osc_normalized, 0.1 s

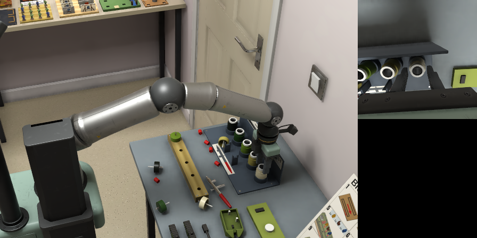R -47 -662 71, 0 0 -100, -100 -1 0, 41. Base. Camera -1084 -27 1241, 74 -24 -63, -30 -95 1

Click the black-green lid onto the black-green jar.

[0.000, 0.006, 0.024, 0.014, 0.000, -0.013, 0.25, 0.000, 0.000, 0.000]
